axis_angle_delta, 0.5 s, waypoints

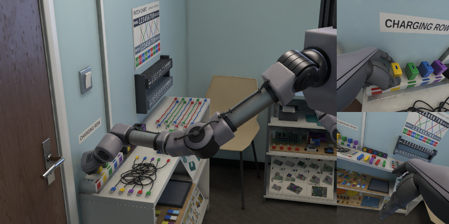R 498 -128 153, 8 40 -91, 86 44 26, 96, tips 15 -12 123, 26 105 124, 5 106 125, -16 106 122, -40 102 103. L 564 658 78, 45 -48 -75, -69 -72 5, 15, tips 21 -35 124, 25 -95 126, 5 -34 76, -11 -33 67, -26 -32 61. Base. Camera -758 1174 785, 80 -50 -34, -54 -84 -3

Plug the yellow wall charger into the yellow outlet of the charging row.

right thumb: 0.0 0.0 0.0; index: 0.0 0.0 0.0; ring: 0.0 0.0 0.0
left position: 0.5 -0.8 0.2; rotation: 0.76 0.64 -0.16 11.2; gripper: 1.4; thumb: 0.0 0.0 0.1; index: 0.0 -0.1 -0.1; middle: 0.0 0.0 0.0; ring: 0.0 0.0 0.0; little: 0.0 0.0 0.1
base: 0.0 0.0 0.0
